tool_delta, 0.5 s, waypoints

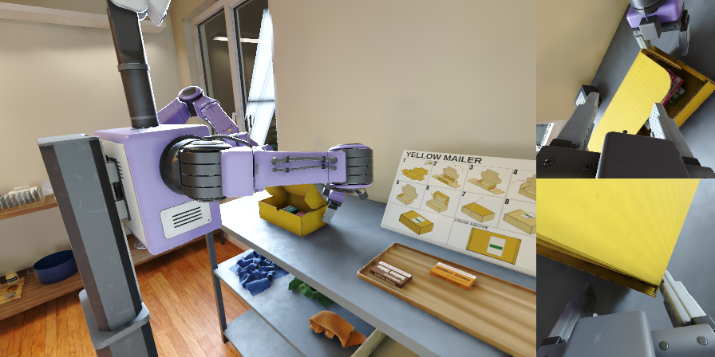R 196 413 916, -27 90 33, 30 -25 92, 81. L 37 236 896, 63 58 52, -22 78 -59, 66. Base. Camera 469, -2 27 96, 100 8 0

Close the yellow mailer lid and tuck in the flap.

R500500500500500500499 L489535550525508500501 B500500500
